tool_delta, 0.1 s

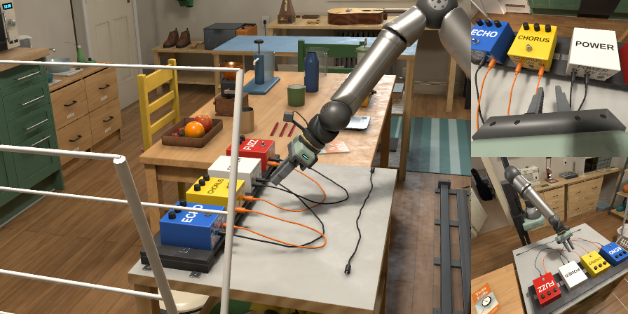R 84 610 1420, -67 74 2, 3 0 100, 23. Base. Camera 712, -1 36 93, 100 4 0

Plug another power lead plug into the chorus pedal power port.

R478442481517500481500 B500500500
